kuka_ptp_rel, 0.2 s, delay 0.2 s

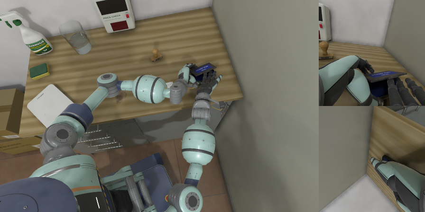R joints 70 -17 -74 41 -132 5 -7, 688 324 141, 34 81 48, 51 27 -82, 30, tips 56 104 74, 26 144 97, 5 153 102, -16 143 101. L joints 49 47 -53 101 4 -90 133, 666 367 22, 71 -1 -71, -13 -98 -12, 71, tips 18 -7 124, 26 -92 125, 5 -93 126, -10 -43 56. Torso joints 369. Camera 355 -62 871, 8 39 -92, 91 -41 -9

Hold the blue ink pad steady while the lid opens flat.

R: PTP_REL {A1 -0.02, A2 -0.04, A3 0.08, A4 -0.02, A5 -0.11, A6 0.05, A7 0.01}
R: SET_ring({ring_x 0.2, ring_y 2.3, ring_z -3.1})
L: PTP_REL {A1 -0.26, A2 1.75, A3 0.05, A4 1.25, A5 -0.15, A6 1.13, A7 3.24}
L: GRIP(88.6)
L: SET_thumb({thumb_x -1.6, thumb_y 6.0, thumb_z 0.0})
L: SET_index({index_x -2.0, index_y -1.6, index_z 0.0})
L: SET_middle({middle_x 0.9, middle_y -5.0, middle_z -0.9})
L: SET_ring({ring_x 0.0, ring_y 1.0, ring_z 5.1})
